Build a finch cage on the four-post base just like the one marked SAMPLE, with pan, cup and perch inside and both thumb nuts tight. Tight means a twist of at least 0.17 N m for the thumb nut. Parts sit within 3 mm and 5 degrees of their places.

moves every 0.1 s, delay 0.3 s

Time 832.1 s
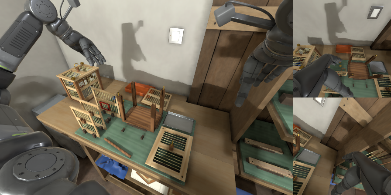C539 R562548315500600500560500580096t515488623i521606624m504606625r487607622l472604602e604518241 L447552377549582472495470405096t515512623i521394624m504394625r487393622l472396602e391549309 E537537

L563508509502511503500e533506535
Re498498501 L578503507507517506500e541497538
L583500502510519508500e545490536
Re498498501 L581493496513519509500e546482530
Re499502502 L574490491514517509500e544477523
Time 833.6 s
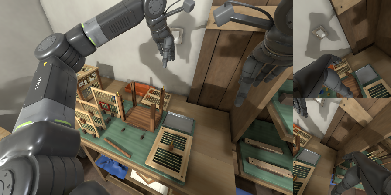C539 R562548315500600500560500580096t515488623i521606624m504606625r487607622l472604602e603518241 L523550373510598484460489409096t515512623i521394624m504394625r487393622l472396602e438530338 E537537

L507494495505501503500e507487495
L506494496504500502500e506490496
L504496497503500501500e504494498
L502497498e502496499
Le501497499
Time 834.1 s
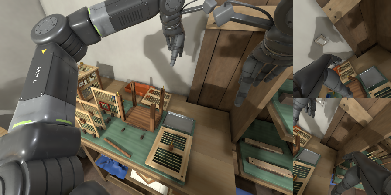C539 R562548315500600500560500580096t515488623i521606624m504606625r487607622l472604602e602518241 L530547371501600498459499409096t515512623i521394624m504394625r487393622l472396602e444519335 E537537

hold
hold
hold
hold
hold
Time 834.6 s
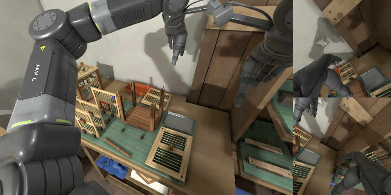C539 R562548315500600500560500580096t515488623i521606624m504606625r487607622l472604602e603518241 L530546371500600500459500409096t515512623i521394624m504394625r487393622l472396602e445518334 E537537

L500498497
L500497496
hold
L500498498500500501500
hold
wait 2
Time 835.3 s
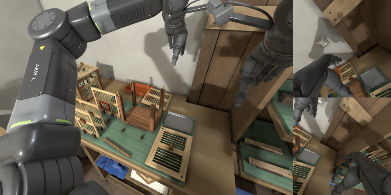C539 R562548315500600500560500580096t515488623i521606624m504606625r487607622l472604602e603518241 L530545370500600500459500409096t515512623i521394624m504394625r487393622l472396602e445518334 E537537

Li501500500r500513502l500503502
Li502500500m501500500r501546492l502524507
Li502500500m502500500r502561468l506556494
Lr502548450l507560465
Lr502520459l504536454
Ll501508468
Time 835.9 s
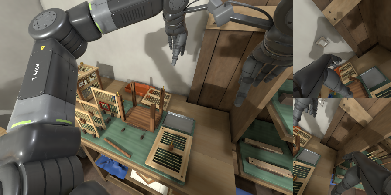C539 R562548315500600500560500580096t515488623i521606624m504606625r487607622l472604602e603518241 L530546370500600500459500409096t515512623i523395624m505394625r488427619l473412609e445517334 E537537

Ll500499486
Lt500499500i500503501m500501500r500500494
L502507499t500494501i500510501m500507500l501500497
L505519501t500489501i500514501m500512500
L507529503t500485501i501512500m500512500
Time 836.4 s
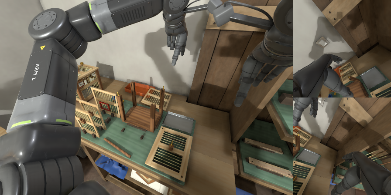C539 R562548315500600500560500580096t515488623i521606624m504606625r487607622l472604602e603518241 L530546370500600500459500409096t515512623i523394624m506394625r490460571l478461563e445517334 E537537

L508533503501500501500t500487500i501511500m500512500
L509535503t500488500i500511500m500512500
L509534503501500501500t500487500i500511500m500512500
L509534503t500487500i500511500m500512500
L508534503501500501500t500489500i500512500m500512500e508510505
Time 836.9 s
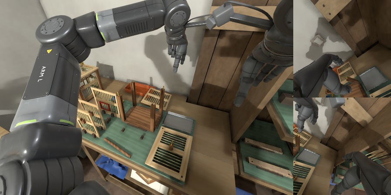C539 R562548315500600500560500580096t515488623i521606624m504606625r487607622l472604602e603518241 L533557372499600500459500409072t515496624i524412626m506408625r490460566l479461560e446522336 E537537

L508534503t500491500i500513500m500512500e508508504
L509535503501500501500t500491500i500506500m500512500
L509535503t500491500i500506500m500505500
L509535503t500497500m500505500
L509534503500500501500t500496500
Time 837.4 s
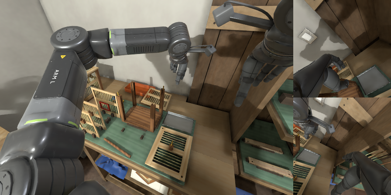C539 R562548315500600500560500580096t515488623i521606624m504606625r487607622l472604602e602518241 L537575374497600501459500409035t515479624i524431626m506428625r490460566l479461560e449527339 E537537

L508534503501500501500t500495499i499504499m500504499
L508534504501500501500t500499500i500501500m501501500e515513504
L508534504501500501500t500499500e514512503
L509534503t500501500m500499500e515514503
L508535503501500501500i500499500e514517503
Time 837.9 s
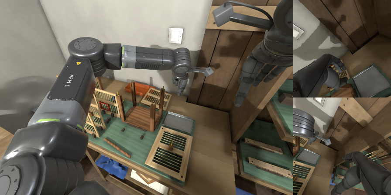C539 R562548315500600500560500580096t515488623i521606624m504606625r487607622l472604602e602518241 L542596377495600502459500409017t515469624i523438625m506437625r490460566l479461560e457537342 E537537

L509534503e516518503
L509535503e517519502
L509534504501499501500e518519501
L508535504e517519500
L507528503e513515499
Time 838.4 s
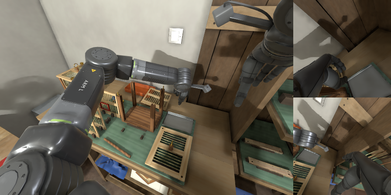C539 R562548315500600500560500580096t515488623i521606624m504606625r487607622l472604602e602518241 L546613379493600503459500409018t515470624i524437626m506436625r490460566l479461560e463543344 E537537

L505522502501500500500
L503514500
hold
hold
hold
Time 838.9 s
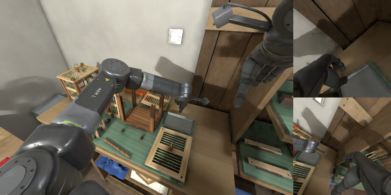C539 R562549315500600500560500580096t515488623i521606624m504606625r487607622l472604602e602518241 L550631382492600503459500409019t515470624i524437626m506436625r490460566l479461560e471552344 E537537

hold
hold
L500510498
L501520498
L501523498
L501518498
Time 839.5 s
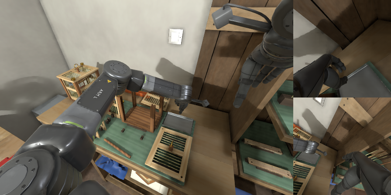C539 R562549315500600500560500580096t515488623i521606624m504606625r487607622l472604602e603518241 L550632382492600504459500409019t515470624i524437626m506436625r490460566l479461560e471553344 E537537

L500510498
L500503498
hold
hold
Lt500498500i500504500m500502500
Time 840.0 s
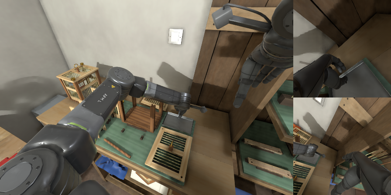C539 R562549315500600500560500580096t515488623i521606624m504606625r487607622l472604602e602518241 L550642382492600504459500409019t515470624i524437626m506436625r490460566l479461560e473559343 E537537

Lt500496500i500506500m500504500
Lm500504500
Lt500496500i500506499m500505500
Lt500496500i500506499m500505500
Li500505500m500505500
Lt500496500i500501500m500505500
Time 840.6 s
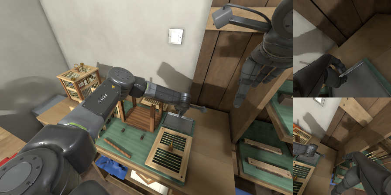C539 R562549315500600500560500580096t515488623i521606624m504606625r487607622l472604602e603518241 L550642382492600504459500409010t515466624i524442626m506440625r490460566l479461560e474559343 E537537

Lt500496500i500499500m500505500
Lt500496500m501500500
Lt500493498i499505499m500504498
L499499499t502477490i497513495m499512493r500499498l500500498
Lt505464479i495520490m498520488r500500497l500500497
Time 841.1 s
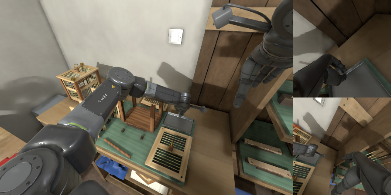C539 R562549315500600500560500580096t515488623i521606624m504606625r487607622l472604602e603518241 L551642382492600504459500409001t515462624i524445625m506446626r490460566l479461560e474559343 E537537

Lt506461475i494522489m497522486r500500497l501500497
Lt506460475r500500497l501499497
Lr500500497
Lr500500497l500500498
L500498500r500500497l500500498
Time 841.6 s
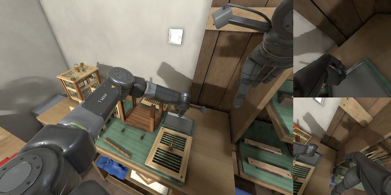C539 R562549315500600500560500580096t515488623i521606624m504606625r487607622l472604602e602518241 L550642382492600504459500409000t515459624i524448625m507447625r490460563l479461556e473559343 E537537

hold
L500498499r500499497l500499498
hold
hold
Ll502502504
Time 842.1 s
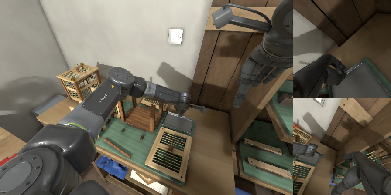C539 R562549315500600500560500580096t515488623i521606624m504606625r487607622l472604602e603518241 L550642382492600504459500409000t515459624i524448625m507448625r490460559l479460553e473559343 E537537

hold
Ll502502504
Ll502503504
hold
Ll502502503
hold
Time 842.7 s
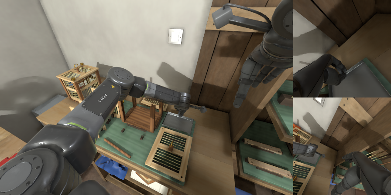C539 R562549315500600500560500580096t515488623i521606624m504606625r487607622l472604602e603518241 L550642382492600504459500409000t515459624i524448625m507447625r490459557l480462556e473559343 E537537

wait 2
L500485499
L500470499e495481501
L500455499e493473501
L500448498e491473500
L501443498e492473499
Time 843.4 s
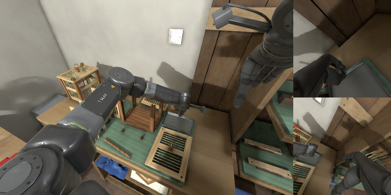C539 R562549315500600500560500580096t515488623i521606624m504606625r487607622l472604602e602518241 L550638382492600504459500409000t515459624i524448625m507448625r490459557l481465560e472556343 E537537

L500443499e494475498
L500445499e495476497
L500444499e494476496
L500445498e497476495
L500444499e498476494
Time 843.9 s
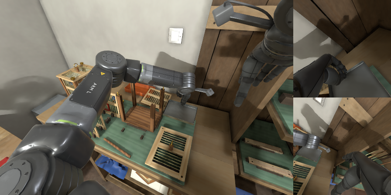C539 R562548315500600500560500580096t515488623i521606624m504606625r487607622l472604602e602518241 L550614382492600504459500409000t515460624i524448625m507448625r490459557l481465560e468544343 E537537

L497445499e496478494
L491448500e492480494
L477455504
L463467508
L454481510
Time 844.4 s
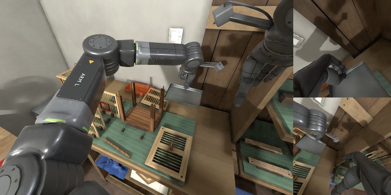C539 R562548315500600500560500580096t515488623i521606624m504606625r487607622l472604602e602518241 L550586382492600504459500409000t515460624i524448625m507448625r490459557l481465560e465532341 E537537

L449492511
L448498511e456507497
L448498511e457506494
L449497510e458508492
L450499510e461511491
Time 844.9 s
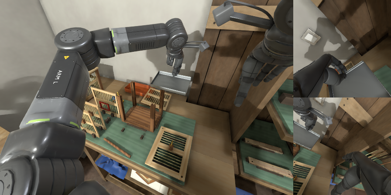C539 R562548315500600500560500580096t515488623i521606624m504606625r487607622l472604602e602518241 L531572386492600504459500409000t515460624i524448625m507448625r490459557l481465560e448528339 E537537

L453503509
L460508508
L475513504
L489515501
L499509499
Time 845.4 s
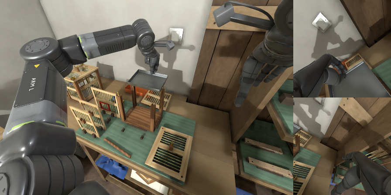C539 R562548315500600500560500580096t515488623i521606624m504606625r487607622l472604602e603518241 L502573393492600504459501409000t515460624i524448625m507448625r490459557l481465560e424535334 E537537

L501502498
hold
hold
hold
L500498499
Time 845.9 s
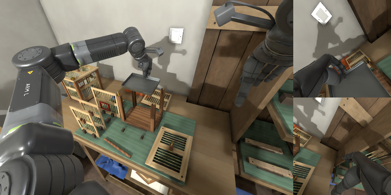C539 R562548315500600500560500580096t515488623i521606624m504606625r487607622l472604602e603518241 L498578394492600504459500409000t515460624i524448625m507448625r490459557l481465560e421538334 E537537

L500504498499500500500
L501516496499499499500
L500530496499498499500
L500541497e497512501
L500547498e498510501
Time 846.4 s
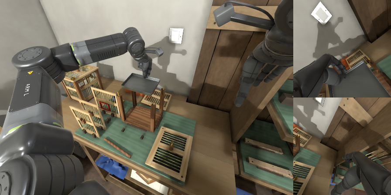C539 R562548315500600500560500580096t515488623i521606624m504606625r487607622l472604602e603518241 L497579394492600503459500409000t515460624i524448625m507448625r490459557l481465560e421538334 E537537

L500548499
L500549498
L500549498
L500547498
L500544499e507511505
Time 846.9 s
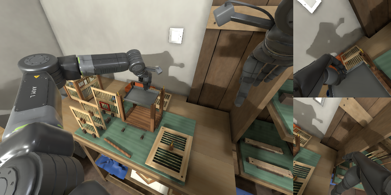C539 R562548315500600500560500580096t515488623i521606624m504606625r487607622l472604602e603518241 L497601394493600502461500408000t515460624i524448625m507448625r490459557l481465560e420544335 E537537

L500536498e508509504
L500526498e505507503
L501515499
L500505499
hold
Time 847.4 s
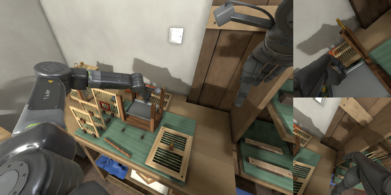C539 R562548315500600500560500580096t515488623i521606624m504606625r487607622l472604602e603518241 L497627393493600502461499408000t515460624i524448625m507448625r490459557l481465560e424552337 E537537

L500497498
hold
hold
hold
L501498498
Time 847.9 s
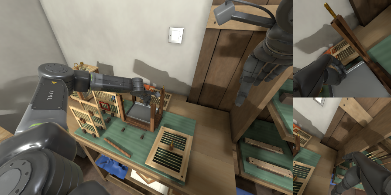C539 R562547315500600500560500580096t515488623i521606624m504606625r487607622l472604602e603518241 L497629393493600503461500408000t515460624i524448625m507448625r490459557l481465560e424552337 E537537

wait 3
L501504499
L501509500
L500511500499500500500
L500510500
L500509499
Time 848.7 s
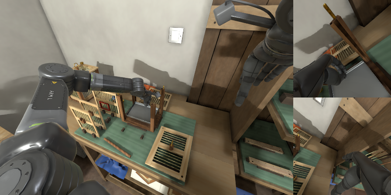C539 R562547315500600500560500580096t515488623i521606624m504606625r487607622l472604602e603518241 L498630393493600503461500408000t515460624i524448625m507448625r490459557l481465560e425552338 E537537

L501508498
L500507498
L500506498
L500504499
hold
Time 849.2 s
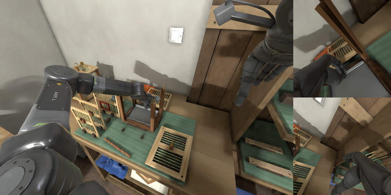C539 R562547315500600500560500580096t515488623i521606624m504606625r487607622l472604602e603518241 L498636394493600502461499408000t515460624i524448625m507448625r490459557l481465560e427554338 E537537

L500498499
hold
Lt504468483i495516492m498516490l500500501
Lt501488496i498505498m499506497l500500501
Lt500501500i500499500m500499500l501500500
Lt500501500i500499500l501500499
Lt500501500i500498500m500499500
L500499499t500502500i500498500m500498500
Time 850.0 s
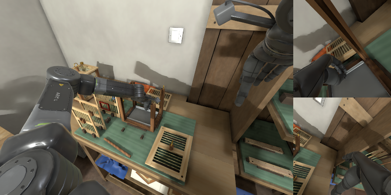C539 R562547315500600500560500580096t515488623i521606624m504606625r487607622l472604602e603518241 L498638394493600502461499408000t515460624i525448625m506447625r490459557l481465560e427555339 E537537

Lt500505500i500494500m500494500r500500502l500499500
Lt500508500i500493500m500492500
Lt500505500i499494500m500494500r500500505l499498502
Lr500501504
L500497498l500499500
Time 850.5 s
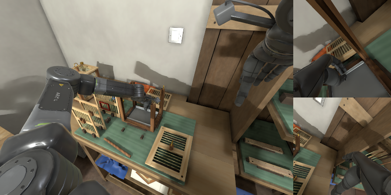C539 R562547315500600500560500580096t515488623i521606624m504606625r487607622l472604602e603518241 L498639394493600502461499408006t515464624i525444625m507443625r490459557l481465559e427555339 E537537

L500487498r500500502l500499500
L500474499r500500502l500499500e494488497
L501460499l500499500
L501451498r499500502
L500446498l500499499
